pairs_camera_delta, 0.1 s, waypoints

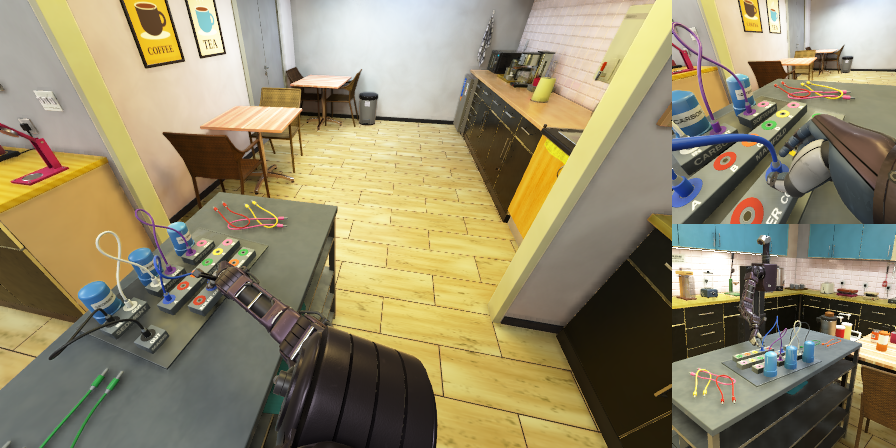R -371 169 799, -70 53 47, 7 -61 79, 13, tips 12 22 104, 13 58 105, 5 37 61, -8 34 53, -18 32 49. Base. Head -78 37. Camera 684, 0 -80 -60

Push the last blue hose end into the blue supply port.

position x=-3 y=-3 z=-1 rotation rx=+0.0 ry=+0.0 rz=+0.1 grip=-3 thumb thumb_x=+0 thumb_y=+3 thumb_z=+0 index index_x=+0 index_y=-3 index_z=+1 middle middle_x=+0 middle_y=+0 middle_z=+1 ring ring_x=+0 ring_y=+0 ring_z=+0 little little_x=+1 little_y=+0 little_z=-1 | base forward=+0 left=+0 turn_left=+0.0 | head pan=+0.4 tilt=+0.0
